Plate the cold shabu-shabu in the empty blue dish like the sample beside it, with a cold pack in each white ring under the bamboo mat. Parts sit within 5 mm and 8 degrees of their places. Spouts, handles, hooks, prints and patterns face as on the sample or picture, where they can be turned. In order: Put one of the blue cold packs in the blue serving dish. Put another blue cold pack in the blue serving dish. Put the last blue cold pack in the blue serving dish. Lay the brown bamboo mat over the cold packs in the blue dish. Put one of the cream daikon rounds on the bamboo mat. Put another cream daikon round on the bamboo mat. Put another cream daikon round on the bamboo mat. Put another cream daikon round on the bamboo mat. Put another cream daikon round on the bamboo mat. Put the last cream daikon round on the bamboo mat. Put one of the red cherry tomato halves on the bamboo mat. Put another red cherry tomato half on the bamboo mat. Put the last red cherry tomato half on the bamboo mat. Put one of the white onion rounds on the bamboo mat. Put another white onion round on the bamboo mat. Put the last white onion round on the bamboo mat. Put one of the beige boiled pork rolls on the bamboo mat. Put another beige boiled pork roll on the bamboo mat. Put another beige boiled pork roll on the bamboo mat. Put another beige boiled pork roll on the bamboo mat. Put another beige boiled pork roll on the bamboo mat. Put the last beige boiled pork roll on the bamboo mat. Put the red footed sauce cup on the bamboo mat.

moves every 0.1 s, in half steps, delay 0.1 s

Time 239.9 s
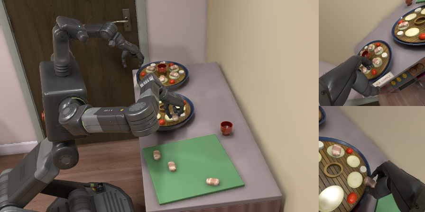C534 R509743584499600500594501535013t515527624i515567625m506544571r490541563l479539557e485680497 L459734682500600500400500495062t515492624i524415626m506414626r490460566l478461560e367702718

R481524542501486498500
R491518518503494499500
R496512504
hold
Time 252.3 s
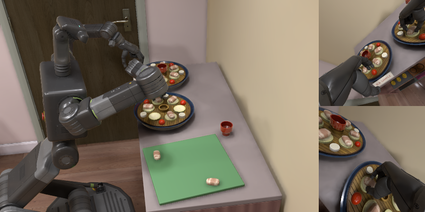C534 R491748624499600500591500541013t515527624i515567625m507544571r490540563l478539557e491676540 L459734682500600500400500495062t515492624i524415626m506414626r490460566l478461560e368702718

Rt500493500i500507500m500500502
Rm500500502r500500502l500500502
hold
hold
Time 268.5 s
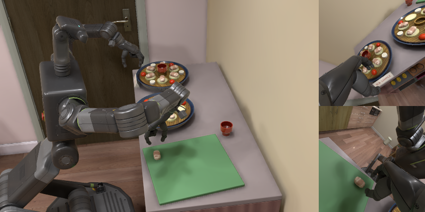C534 R491743534500600500403500476023t515520624i515574625m507543574r490540566l479539560e474679481 L459734682500600500400500495062t515492624i524415626m506414626r490460566l478461560e367702718

R500528487500516500500e497536479
R499522493500508500500e502522492
hold
hold
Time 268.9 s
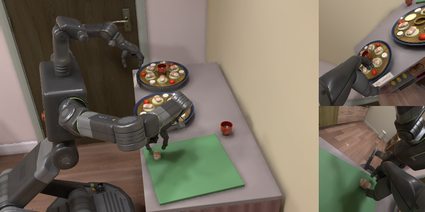C534 R491748532499600500401499487023t515520624i515574625m507543574r490540566l479539560e473684478 L459733682500600500400500495062t515492624i524415626m506414626r490460566l478461560e367702718

hold
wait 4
R499498502
hold
hold
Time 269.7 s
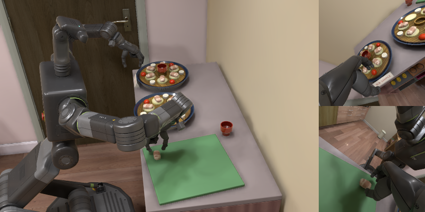C534 R491748532500600500401500486023t515520624i515574625m507543574r490540566l479539560e474684479 L459734682500600500400500495062t515492624i524415626m506414626r490460566l478461560e367702718

hold
R499506497500496500500
R499512497500494500500
R498524499500494500500
R498530499500494500500
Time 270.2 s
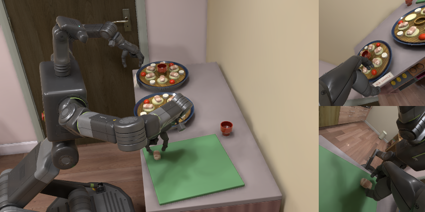C534 R491750532500600500401500484023t515520624i515574625m507543574r490540566l479539560e474684479 L459734682500600500400500495062t515492624i524415626m506414626r490460566l478461560e367702718

R498528499
R501518498
R500508500
R498502499
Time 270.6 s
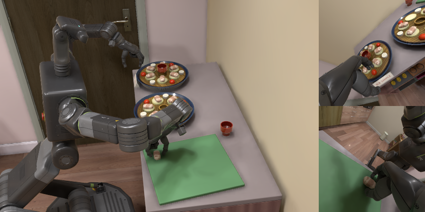C534 R491756532499600500402499482023t515520624i515574625m507543574r490540566l479539560e475686480 L459734682500600500400500495062t515492624i524415626m506414626r490460566l478461560e367702718

hold
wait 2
Rt500505500i500496500
hold
Ri500496500
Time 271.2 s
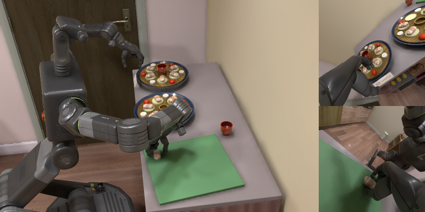C534 R491756532499600500402499482019t515523624i515571625m507543574r490540566l479539560e475686480 L459734682500600500400500495062t515492624i524415626m506414626r490460566l478461560e367702718

Rt500504500i500496500
Rt500499500i500499500
Rt500502500i500498500m500500499r500500499l500500499
Ri500498500m499500500r500501500l500500499
hold
Rt500502500i500497500m500500499r500500499l500500499
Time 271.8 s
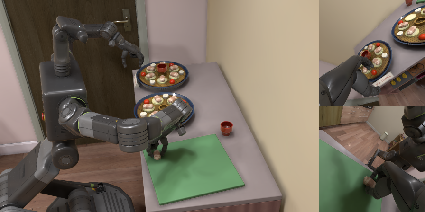C534 R491756532499600500402499482014t515526624i515568625m506543574r490541566l479539559e475686480 L459734682500600500400500495062t515492624i524415626m506414626r490460566l478461560e367702718

Ri500498500m500500501r500500501l500500501
Rt500503499i500497499m500500499r500500499l501500499
Ri500496499m500500498r500500498
R500492500l500500498
R500476500t500503500m500500498r500500498
R500466500
R498468499m500500499
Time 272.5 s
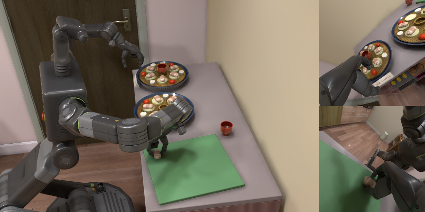C534 R491754532499600500402499482013t515526624i515566625m506543571r490540563l478539557e475686479 L459734682500600500400500495062t515492624i524415626m506414626r490460566l478461560e367702718

R498478499l501501499
R498488499
hold
hold
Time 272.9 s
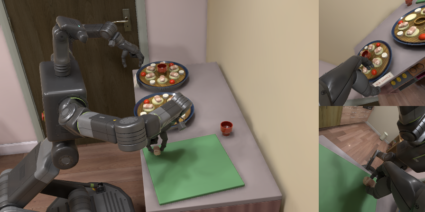C534 R491749532500600500402500482013t515527625i515566625m506543571r490540563l479540556e474684479 L459734682500600500400500495062t515492624i524415626m506414626r490460566l478461560e367702718

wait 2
R501484503500498500500
R504466509500494500500
R512454530500484500500
R518452554500474500500
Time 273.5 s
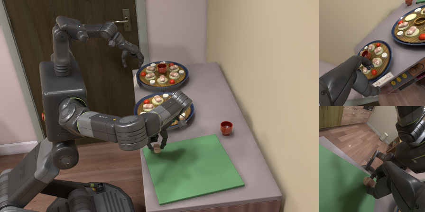C534 R492745533499600500402499479013t515527625i515566625m506543571r490540563l479540556e476682482 L459733682500600500400500495062t515492624i524415626m506414626r490460566l478461560e367702718

R522462572500466500500
R525476575500462500500
R527488576500460500500
R526494573501460498500
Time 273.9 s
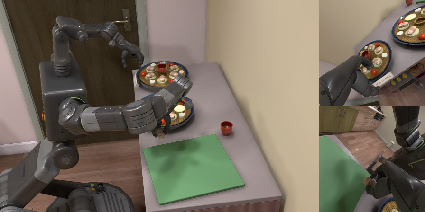C534 R497738548499600500411499455013t515527625i515566625m506543571r490540563l479540556e484676500 L459734682500600500400500495062t515492624i524415626m506414626r490460566l478461560e367702718

R524498572501462498500
R526498573501462498500e523490592
R525498575500462500500e513480598
R525498575500462500500e507482597
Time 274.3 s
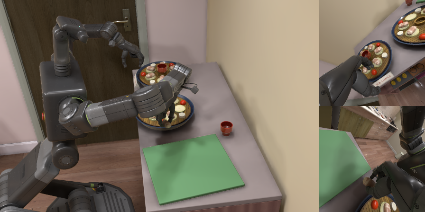C534 R503738564499600500427499432013t515527625i515566625m506543571r490540563l479540556e489674519 L459734682500600500400500495062t515492624i524415626m506414626r490460566l478461560e367702718

R526498573501462498500e505492589
R524498572501460498500e498492589
R525498571501462498500e492490592
R527500572501462498500e491500589
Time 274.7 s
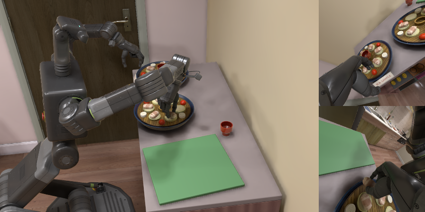C534 R508738580499600499449499414013t515527625i515566625m506543571r490540563l479540556e489672539 L459734682500600500400500495062t515492624i524415626m506414626r490460566l478461560e367702718

R527504572503462499500e494514580
R525508571502462501500
R522518567500464500500
R521528562501466498500
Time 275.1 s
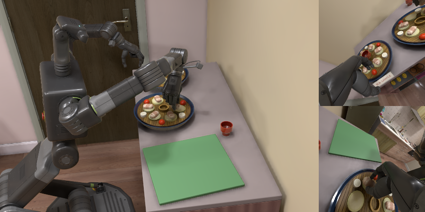C534 R514739596499600500474499403013t515527625i515566625m506543571r490540563l479540556e488676555 L459734682500600500400500495062t515492624i524415626m506414626r490460566l478461560e367702718

R515534546501476498500
R508534524501486498500e504538522
R503526508
R500516500
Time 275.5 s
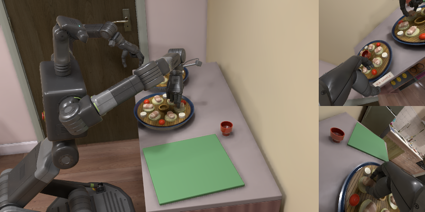C534 R517747605499600499490499401013t515527625i515566625m506543571r490540563l479540556e488683562 L459734682500600500400500495062t515492624i524415626m506414626r490460566l478461560e368702718

hold
hold
hold
hold
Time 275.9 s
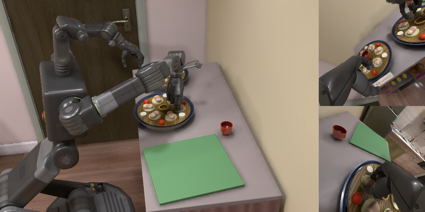C534 R517748605500600500490500401013t515527625i515566625m506543571r490540563l479540556e488684562 L459734682500600500400500495062t515492624i524415626m506414626r490460566l478461560e367702718

hold
hold
hold
R500498496
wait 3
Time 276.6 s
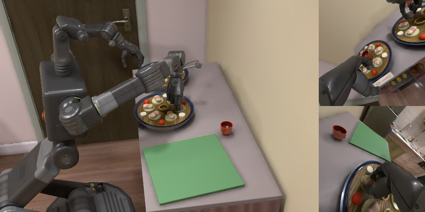C534 R517748604500600500489500401013t515527625i515566625m506543571r490540563l479540556e488684562 L459734682500600500400500495062t515492624i524415626m506414626r490460566l478461560e368702718

Ri500498499
Rt500499500i500502500m500500501r500500501l500499501
Rt500495500i500506500m500500502r500500502l500500502
Rt500493500i500507500l500500502
Rm500500502r500500502l500500502
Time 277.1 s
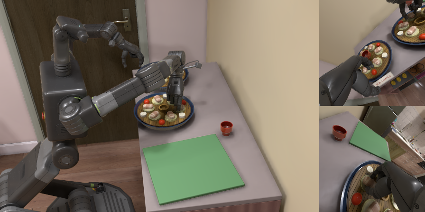C534 R517748604500600500489500401019t515523625i515571625m506543572r490540564l479540558e488684562 L459734682500600500400500495062t515492624i524415626m506414626r490460566l478461560e368702718

Rm500500502r500500502
hold
hold
R497492496
R497484496
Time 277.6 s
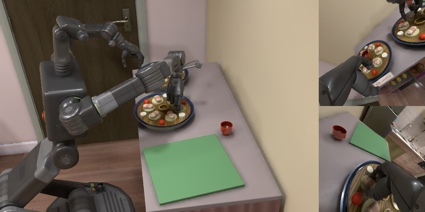C534 R517748604500600500489500401024t515520625i515574625m506543574r490540566l479539559e488684561 L459734682500600500400500495062t515492624i524415626m506414626r490460566l478461560e368702718

R499472497
R499460497
R498460499
R498470499
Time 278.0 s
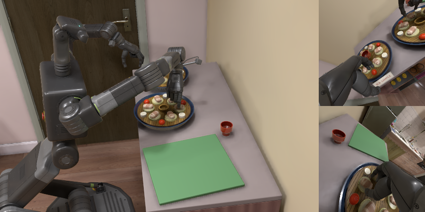C534 R517741604500600500489500401024t515520625i515574625m506543574r490540566l479539559e487680561 L459734682500600500400500495062t515492624i524415626m506414626r490460566l478461560e368702718

R497484496
hold
R499498497
hold
hold
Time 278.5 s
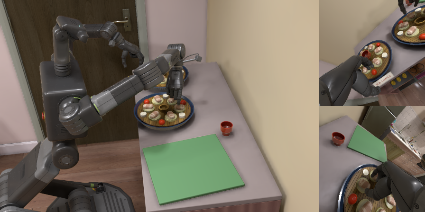C534 R517739604500600500489500401024t515520625i515574625m506543574r490540566l479539559e487680561 L459734682500600500400500495062t515492624i524415626m506414626r490460566l478461560e368702718

hold
Rt500497500i501505501m500500504
Rt499487502i501511502m499505523
Rt500476501i504525501m498528544
Rt500473498i506525498m498552544
Rt501481496i506517497m499552526
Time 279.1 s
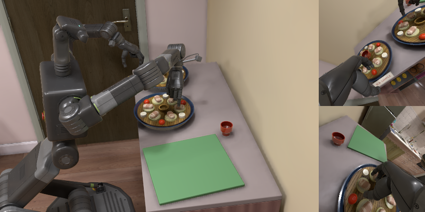C534 R517739604500600500489500401058t515502626i517594627m504557610r490540566l479539559e487680561 L459734682500600500400500495062t515492624i524415626m506414626r490460566l478461560e368702718

Rt500490497i505507498m503536507
Ri503506498m502518500
hold
hold
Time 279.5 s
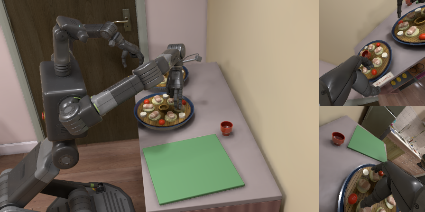C534 R517739604500600500489500401096t515488623i523603625m506605625r490540566l479539559e487680561 L459734682500600500400500495062t515492624i524415626m506414626r490460566l478461560e368702718

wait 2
R500496496500498500500t500502501i500501500m500499500
R509492491500494500500t500512502i500496500m500493500
R521488481500490500500t500517501i500490500m500488500
R542488465500484500500i500489500m500487500
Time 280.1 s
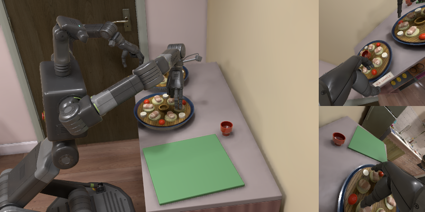C534 R518739604500600500492500400091t515494624i523600626m506602625r490540566l479539559e487679560 L459734682500600500400500495062t515492624i524415626m506414626r490460566l478461560e368702718

R561490450500476500500t500502500m500493501e505488467
R574494441501470498500t500505500i500497500m500495500r500500499e509488464
R578496438501466498500t500502500m500498500r499500500
R578498438500466500500t500502500i501500500m501500500
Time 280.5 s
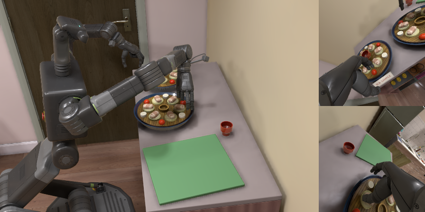C534 R532737593500600500511500401071t515504625i523591626m506592625r490540566l479539559e489677552 L459734682500600500400500495062t515492624i524415626m506414626r490460566l478461560e368702718

R580496437500466500500t500505500i500496500m500497500r500500499l500500499
R581498436500466500500t500510500i500494500m500494500r500500497l500500497
R578500438501468498500t501512500i499494500l501500497
R577504440501468498500t500496500i500501500m500499500r500500501l500500501
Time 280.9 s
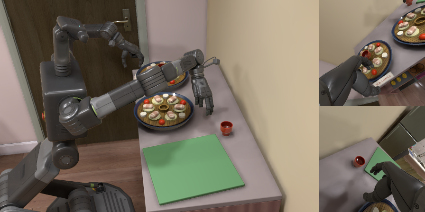C534 R547737582499600500532500405063t515510625i524587626m506589625r490540565l478540558e491678545 L459734682500600500400500495062t515492624i524415626m506414626r490460566l478461560e367702718

R577508440501468498500m500502500l500500502
R563516449500472500500
R549522460501480498500r500500501l501500501
R530522475501488498500
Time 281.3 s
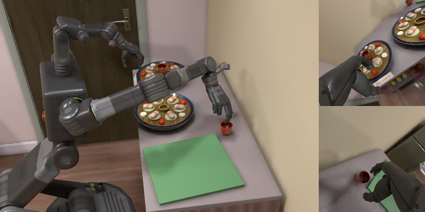C534 R564740570499600500554500416066t515506625i524588626m506588625r490540566l478539559e493682536 L459734682500600500400500495062t515492624i524415626m506414626r490460566l478461560e367702718

R513518488501494498500t500499500
R503510495
hold
R498500499500500500500
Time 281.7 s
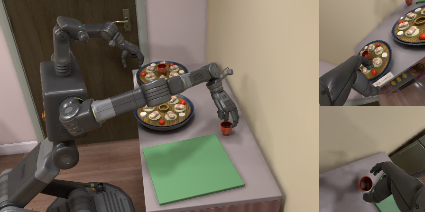C534 R567743567500600500557500418067t515505625i524588626m506588625r490540566l479539559e494683535 L459734682500600500400500495062t515492624i524415626m506414626r490460566l478461560e367702718

hold
hold
hold
R499504497
R499514497
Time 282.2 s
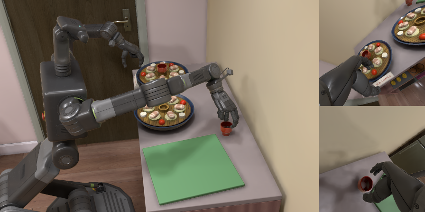C534 R567744568500600500557500418067t515505625i524588626m506588625r490540566l479539559e494683535 L459734682500600500400500495062t515492624i524415626m506414626r490460566l478461560e367702718

R499526497
R499530497
R498526499
R498516499e504516497
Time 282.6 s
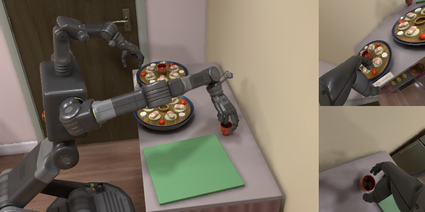C534 R567748568500600500557500418067t515505625i524588626m506588625r490540566l479539559e494686535 L459734682500600500400500495062t515492624i524415626m506414626r490460566l478461560e367702718

Re503514495
hold
R499498497
hold
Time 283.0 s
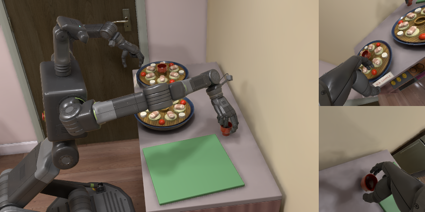C534 R567751568500600500557500418067t515505625i524588626m506588625r490540566l479539559e495688535 L459734682500600500400500495062t515492624i524415626m506414626r490460566l478461560e367702718

hold
Rt500505500i500495500m500494500
Rt500510500i500490500m500489500
Rt500511500i500489500m500488500
Rt500501500i500499500m500499500
Rt500504499i500499499m500499499r500500499l500500499
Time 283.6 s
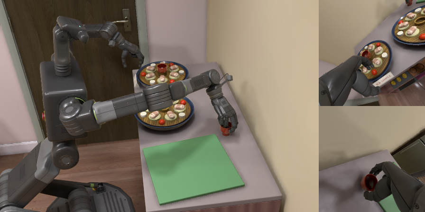C534 R567751568500600500557500418052t515513625i524580626m506579626r490540566l479539559e495688535 L459734682500600500400500495062t515492624i524415626m506414626r490460566l478461560e367702718

Rt501509499i500498499m500497499r500500497l500500497
R499490497t501512499i500494500m500494499
R499476497t501511499i500494500m500493499r500500497
R499466497i499493500m500492499r500500497l501501498
R497466496t500511499i499493499l501501498
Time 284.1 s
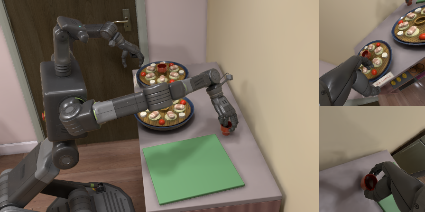C534 R567749568500600500557500418047t515516624i524579626m506579625r490540563l479539557e495687535 L459734682500600500400500495062t515492624i524415626m506414626r490460566l478461560e367702718

R496474498r500500497l501501498
Rr500500497l500500498
R501494498
Rt500513498i499495499r500501497l500500498
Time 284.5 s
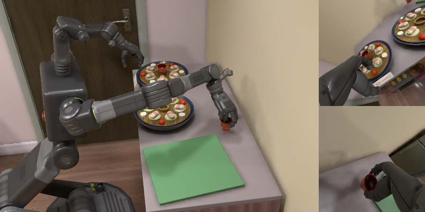C534 R567744568500600500557500418047t515515625i524577625m506577625r490540559l479540554e494685535 L459734682500600500400500495062t515492624i524415626m506414626r490460566l478461560e367702718

hold
hold
R496480500t501512498r500501499l500501499
R490464502500498500500
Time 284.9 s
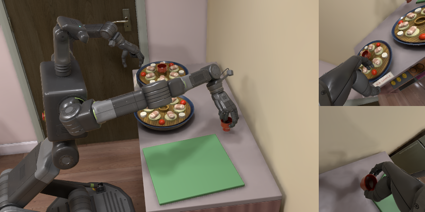C534 R567744568500600500557500418047t515515624i523578625m506577625r490541557l479541552e494684535 L459734682500600500400500495062t515492624i524415626m506414626r490460566l478461560e367702718

R471444513500490500500
R450436524500482500500r499501499
R428446538500474500500
R412468546500468500500
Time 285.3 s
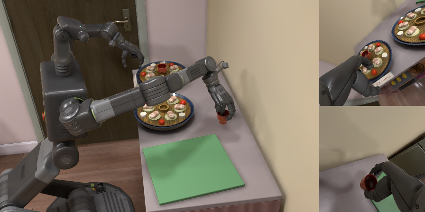C534 R560733572500600500565500424047t515515624i523578625m506577625r490542556l478542551e491676530 L459734682500600500400500495062t515492624i524415626m506414626r490460566l478461560e367702718

R406484549502466501500
R405492551502464501500
R405496551499466502500
R404498553499466502500
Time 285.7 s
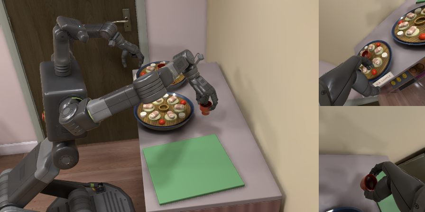C534 R540730583500600500582500442047t515515624i523578625m506577625r490542556l478542551e488670525 L459734682500600500400500495062t515492624i524415626m506414626r490460566l478461560e367702718

R404498553502464501500
R404498553502464501500e488478505
R403498550502466501500
R405500551499466502500
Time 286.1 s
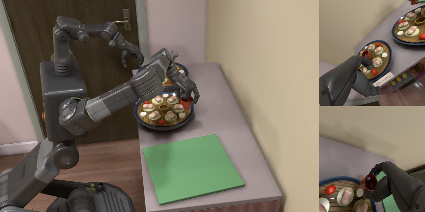C534 R520730594500600500594500465047t515515624i523578625m506577625r490542556l478542551e486665526 L459734682500600500400500495062t515492624i524415626m506414626r490460566l478461560e367702718

R411506549499466502500
R420512543502470501500
R440518530502478501500
R460522518502486501500
